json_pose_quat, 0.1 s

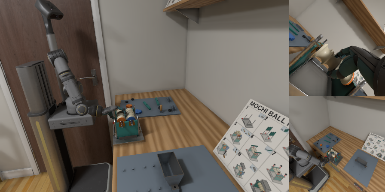R 364 -249 928, 61 4 -79, 79 5 62, 43, tips 13 11 104, 20 67 105, 6 67 105. Base. Camera 405 -1125 1391, 11 92 -37, 99 -13 -5
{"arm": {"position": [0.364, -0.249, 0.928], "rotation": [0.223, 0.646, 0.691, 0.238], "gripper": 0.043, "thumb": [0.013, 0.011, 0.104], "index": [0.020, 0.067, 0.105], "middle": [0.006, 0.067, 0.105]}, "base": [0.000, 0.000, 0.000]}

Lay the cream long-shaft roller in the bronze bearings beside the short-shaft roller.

{"arm": {"position": [0.364, -0.249, 0.925], "rotation": [0.221, 0.647, 0.689, 0.240], "gripper": 0.028, "thumb": [0.015, 0.039, 0.097], "index": [0.019, 0.052, 0.102], "middle": [0.006, 0.054, 0.102]}}
